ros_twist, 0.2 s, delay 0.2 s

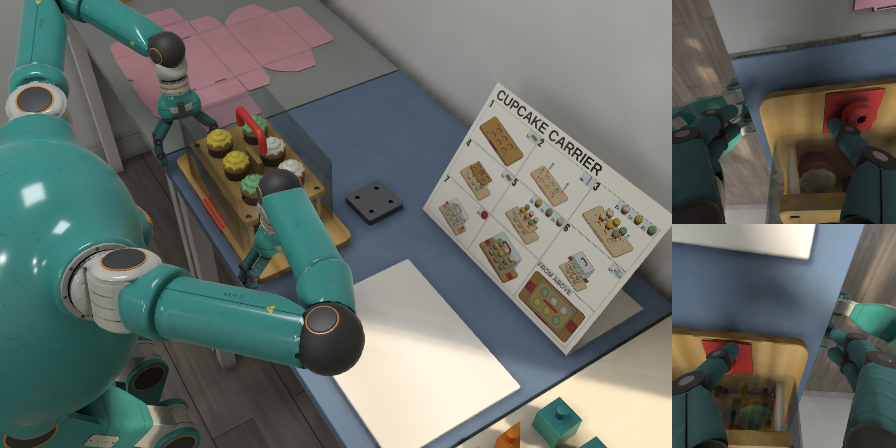R 354 -166 45, -2 17 -98, -99 -16 -1, 101, tips 0 -60 146, 12 58 147, -12 58 146. L 349 230 45, -4 -17 -98, 98 -19 -1, 98, tips 0 58 146, 12 -58 146, -12 -58 147. Base. Camera 27 -941 1044, 35 59 -73, 86 -52 -1

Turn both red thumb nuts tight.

right_twist: {linear: {x: 0.041, y: 0.063, z: 0.002}, angular: {x: 0.00, y: 0.00, z: 0.00}}
right_gripper: {position: 0.100}
right_thumb: {thumb_x: 0.000, thumb_y: -0.006, thumb_z: -0.004}
right_index: {index_x: 0.000, index_y: 0.000, index_z: 0.000}
right_middle: {middle_x: 0.000, middle_y: 0.000, middle_z: 0.000}
left_twist: {linear: {x: 0.061, y: 0.046, z: -0.001}, angular: {x: 0.00, y: 0.00, z: 0.00}}
left_gripper: {position: 0.098}
left_thumb: {thumb_x: 0.000, thumb_y: 0.000, thumb_z: 0.000}
left_index: {index_x: 0.000, index_y: 0.000, index_z: 0.000}
left_middle: {middle_x: 0.000, middle_y: 0.000, middle_z: 0.000}
cmd_vel: {linear: {x: 0.000, y: 0.000}, angular: {z: 0.00}}
